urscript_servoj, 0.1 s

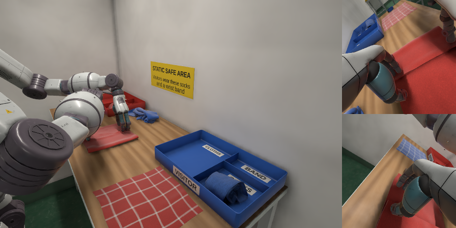R joints 43 36 -69 112 66 -55 -30, 431 55 37, -1 6 -100, -1 100 6, 53, tips 22 21 153, 30 94 155, 6 95 154. L joints 41 27 -44 88 69 -76 -54, 619 55 36, 0 5 -100, -1 100 5, 53, tips 21 -22 153, 30 -95 155, 6 -95 155. Torso joints 570. Base. Camera 298 -887 477, 54 76 -36, 82 -57 1
servoj([0.7496, 0.6336, -1.1984, 1.9465, 1.1537, -0.9683, -0.5251]) # right
rq_move(142) # right
set_thumb([0.022, 0.021, 0.153]) # right
set_index([0.030, 0.094, 0.155]) # right
set_middle([0.006, 0.095, 0.154]) # right
servoj([0.7135, 0.4680, -0.7613, 1.5305, 1.2001, -1.3326, -0.9387]) # left
rq_move(142) # left
set_thumb([0.021, -0.022, 0.153]) # left
set_index([0.030, -0.095, 0.155]) # left
set_middle([0.006, -0.095, 0.155]) # left
set_torso([0.570])
set_base([0.000, 0.000, 0.0000])

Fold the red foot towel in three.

servoj([0.7577, 0.6172, -1.2058, 1.9445, 1.1389, -0.9841, -0.5132]) # right
rq_move(141) # right
set_index([0.030, 0.095, 0.155]) # right
servoj([0.7097, 0.4787, -0.7523, 1.5307, 1.2164, -1.3348, -0.9502]) # left
set_index([0.029, -0.094, 0.154]) # left
